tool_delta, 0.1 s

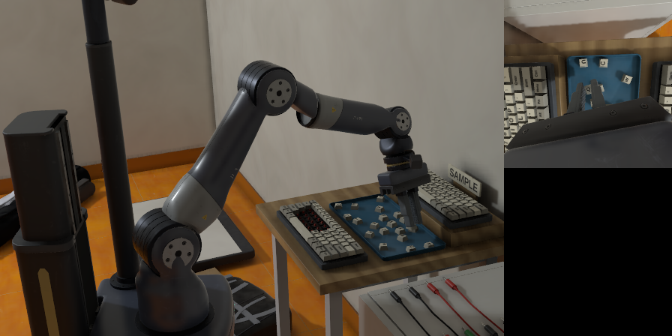R 318 763 1545, 18 94 -29, -84 -1 -54, 14. Camera 816, -2 37 93, 100 6 0

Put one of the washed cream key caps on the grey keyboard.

R457522472511500470498
